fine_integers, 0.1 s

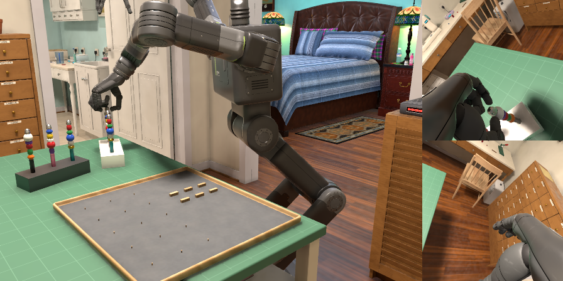R 417 -371 478, 0 0 -100, 100 0 0, 96, tips 15 -12 123, 21 106 124, 4 106 125, -13 107 122, -28 104 102. L 481 -12 142, 0 0 -100, -100 5 0, 11, tips 17 -28 106, 17 -66 108, 6 -43 74, -10 -40 66, -22 -39 59. Base. Camera 479 1350 423, -24 -93 -28, -97 26 -1
41736,-37126,47840,22209,22217,59,9600,1494,-1203,12307,2111,10564,12424,395,10632,12533,-1254,10668,12163,-2815,10435,10223,48121,-1182,14190,-21662,22743,-24,1121,1732,-2817,10639,1742,-6563,10773,604,-4312,7405,-984,-4021,6611,-2158,-3949,5920,0,0,0

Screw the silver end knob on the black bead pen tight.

41749,-37124,47808,22202,22210,49,9600,1492,-1200,12307,2113,10562,12425,393,10631,12533,-1256,10666,12164,-2816,10434,10224,47986,-1139,14150,-26153,17366,112,1094,1728,-2811,10640,1740,-6540,10763,575,-4305,7344,-987,-4032,6591,-2110,-3952,5928,-17,13,0
